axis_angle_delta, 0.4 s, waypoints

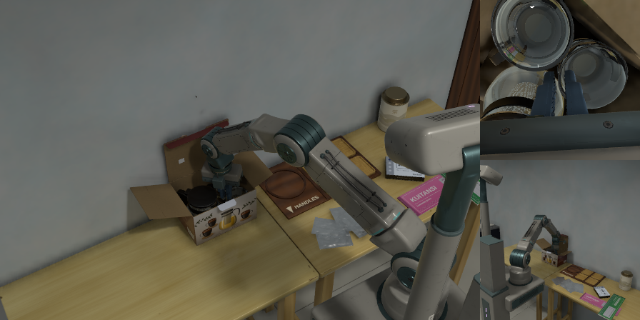R 665 184 835, 2 -9 -100, -71 -71 5, 10. Base. Camera -489 733 2214, 64 -33 -70, -49 -87 -3

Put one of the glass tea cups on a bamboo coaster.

position: 0.0 0.0 0.3; gripper: 0.0
base: 0.0 0.0 0.0
